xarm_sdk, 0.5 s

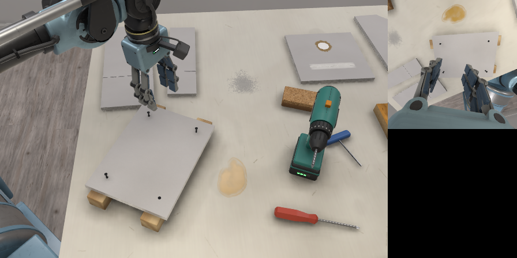R 356 553 237, 5 9 -99, 2 -100 -8, 59. Camera 826 141 848, -42 48 -77, 75 66 0
arm.set_servo_cartesian([355.6, 552.7, 237.4, -175.2, -3.2, 1.1])
arm.set_gripper_position(419)

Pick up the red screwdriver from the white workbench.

arm.set_servo_cartesian([472.1, 561.8, 192.5, -174.5, -9.3, 11.6])
arm.set_gripper_position(384)
